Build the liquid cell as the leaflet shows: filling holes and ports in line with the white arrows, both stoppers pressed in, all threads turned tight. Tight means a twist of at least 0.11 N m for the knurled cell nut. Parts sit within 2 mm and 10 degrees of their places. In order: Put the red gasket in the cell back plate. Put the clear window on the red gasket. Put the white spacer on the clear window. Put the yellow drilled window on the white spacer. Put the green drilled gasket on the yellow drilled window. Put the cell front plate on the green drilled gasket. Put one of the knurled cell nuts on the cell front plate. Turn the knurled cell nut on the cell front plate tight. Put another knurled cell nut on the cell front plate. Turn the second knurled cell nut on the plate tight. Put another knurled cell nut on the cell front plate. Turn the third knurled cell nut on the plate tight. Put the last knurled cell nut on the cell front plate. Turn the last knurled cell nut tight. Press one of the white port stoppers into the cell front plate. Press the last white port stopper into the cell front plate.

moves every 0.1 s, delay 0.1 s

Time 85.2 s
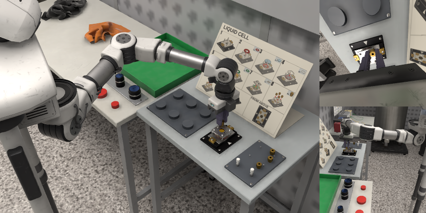C541 R547743507500600500589500545016e461678534

R501498499499560501500
R501498499500561500500
R501499500500561499500
R501499500500561500500
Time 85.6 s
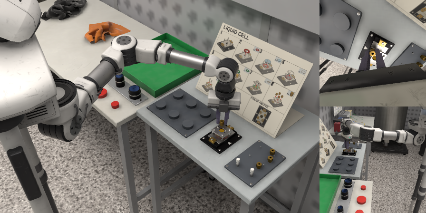C541 R547743507500600500593500464016e461680534

R501499499500561500500
R500499499500557500500
R500499499500538500500
hold
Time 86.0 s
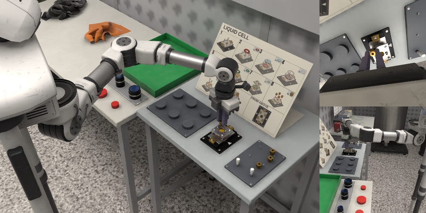C541 R547743507500600500541500409016e461681534

hold
hold
R500500499500500500511
hold
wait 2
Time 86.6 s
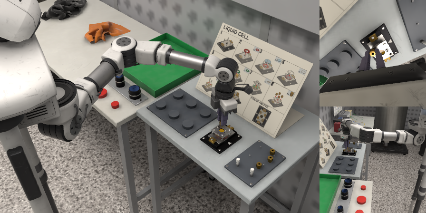C541 R547743507500600500535500406016e461681534

hold
hold
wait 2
R500494500500499500500
R501488498500497500500
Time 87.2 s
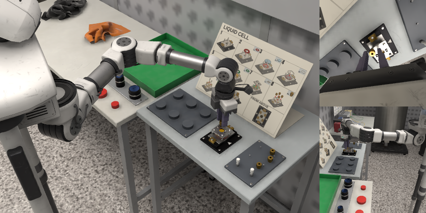C541 R547742507500600500535500406027e461680534

R504486493500488500500
R508490487500478500500
R512495481500467500500
R514498477500460500500
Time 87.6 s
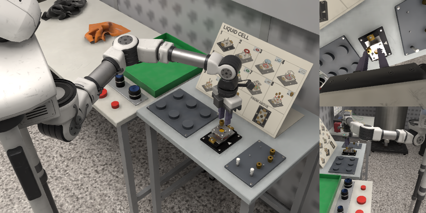C541 R550738503500600500559500420027e465678532

R515500474500457500500
R515500474500456499500
R514501474500456499500
R514500474500455500500e518500485
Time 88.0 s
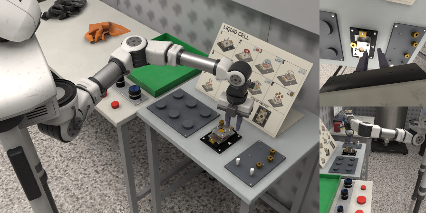C541 R557738492500600500595500468027e473676526

R515500474500455500500
R515501474500456500500
R515500475500456499500
R514500475500455499500
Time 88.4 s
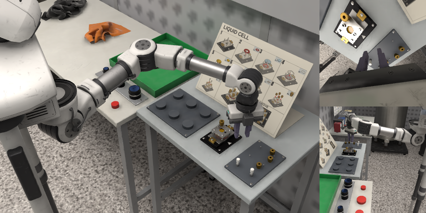C541 R563738482500600500596500529027e481676519

R515500475500455499500
R515501474500456500500
R515501474500458500500
R514503475500460500500
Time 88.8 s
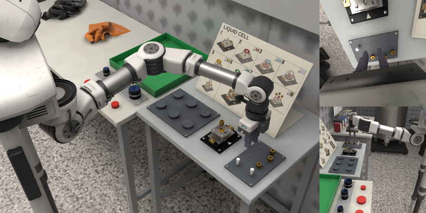C541 R569738472499600500562500579027e488675511

R513508478500467499500
R511513480500475499500
R508513486500486500500
R505510492500494500500
